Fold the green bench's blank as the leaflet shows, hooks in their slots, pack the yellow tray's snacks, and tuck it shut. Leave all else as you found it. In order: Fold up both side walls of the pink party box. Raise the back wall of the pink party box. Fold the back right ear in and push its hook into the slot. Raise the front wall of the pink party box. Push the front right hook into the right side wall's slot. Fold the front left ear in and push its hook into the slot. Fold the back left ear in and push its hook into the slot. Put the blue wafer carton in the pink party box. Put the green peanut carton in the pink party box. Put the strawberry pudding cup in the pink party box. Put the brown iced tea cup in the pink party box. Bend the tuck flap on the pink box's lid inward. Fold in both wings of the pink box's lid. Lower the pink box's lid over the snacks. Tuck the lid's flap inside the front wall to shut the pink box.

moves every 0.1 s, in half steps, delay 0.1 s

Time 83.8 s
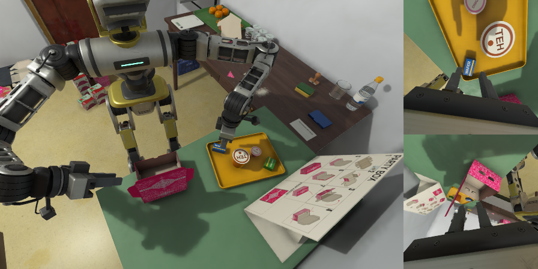C556 R452640301568566532430547553027e362629325 L536667354500600500474500403040e570611418

R488484455518522484500
R490488465515516487500
R493492477510512492500
hold
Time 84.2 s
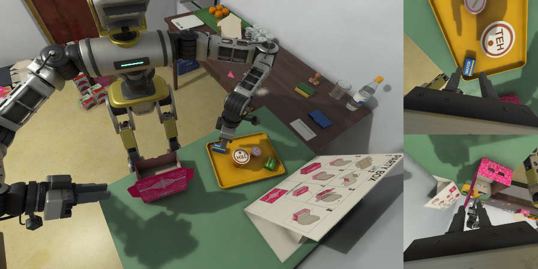C556 R450637292580552529445546570027e360631327 L536667354500600500475500403040e570611418

R501498498501502498500
hold
R500500500
hold
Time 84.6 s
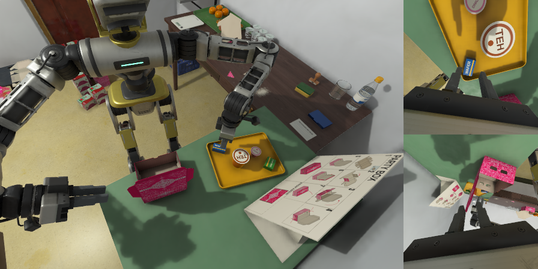C556 R449636290582550528448546572027e359632327 L536667354500600500475500403040e570611418

hold
L499500502
R499500502
L499500502
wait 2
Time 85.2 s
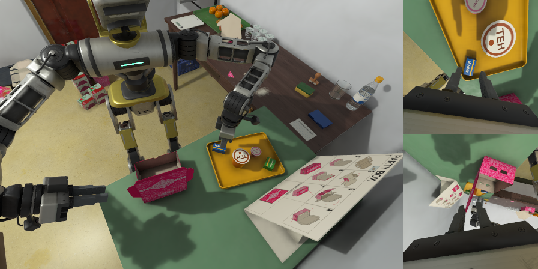C556 R449636291582550528448546572027e359632327 L536667354500600500474500403040e570611418

hold
L500526500500500500503
L501552498
L501560498
L500554500
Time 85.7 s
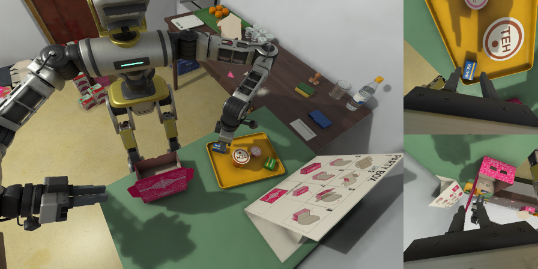C556 R449636291582550528448546572027e359632327 L536674354500600500475500403043e570613418

L500548500
L500538500e498508495
L500522500e498502495
R500500500 Le499500497
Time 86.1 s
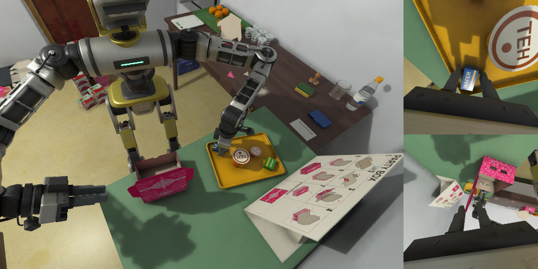C556 R449636291582550528448546572027e359631327 L536684354500600501474500403043e570616417

hold
L500498500500500500497
L500498500500500500496
hold
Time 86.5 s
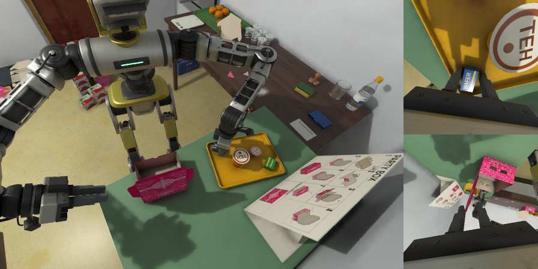C556 R449636291582550528448546572027e359632327 L536684354500600500474500403039e570616417

L500500500500500500497
hold
L500500500500500500497
hold
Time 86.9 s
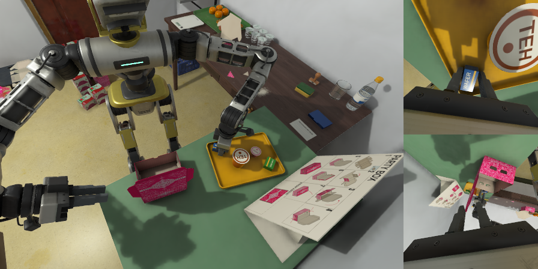C556 R449636291582550528448546572027e359632327 L536684354500600500474500403034e570616417

L500500500500500500497
hold
L500500500500500500497
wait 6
L500478500
